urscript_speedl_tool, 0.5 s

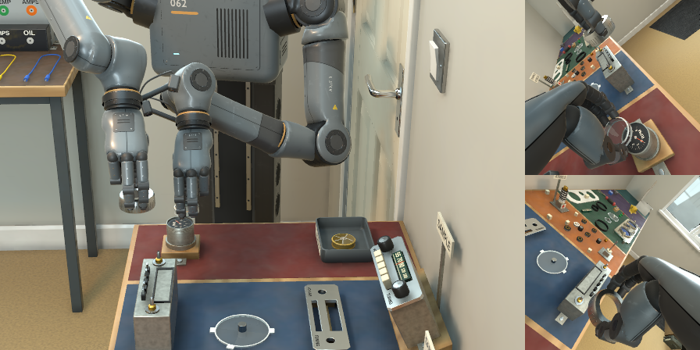R -206 634 1295, 0 100 -1, 12 -1 -99, 50, tips 16 13 123, 27 80 125, 6 80 125, -14 43 56. L -138 728 1438, 1 100 0, -7 0 100, 38, tips 17 -19 123, 26 -74 125, 6 -72 125, -13 -42 58. Camera 1631, 0 42 91, 100 0 0

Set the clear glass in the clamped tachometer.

speedl(in_tool([0.000, 0.000, 0.000, 0.00, 0.00, 0.00]), a=5) # right
rq_move(161) # right
set_thumb([0.000, 0.000, 0.000]) # right
set_index([0.000, 0.000, 0.000]) # right
set_middle([0.000, 0.000, 0.000]) # right
set_ring([0.000, 0.000, 0.000]) # right
speedl(in_tool([0.024, 0.012, 0.011, -0.01, 0.00, 0.05]), a=5) # left
rq_move(193) # left
set_thumb([0.000, 0.000, 0.000]) # left
set_index([0.000, 0.000, 0.000]) # left
set_middle([0.000, 0.000, 0.000]) # left
set_ring([0.000, 0.000, 0.000]) # left
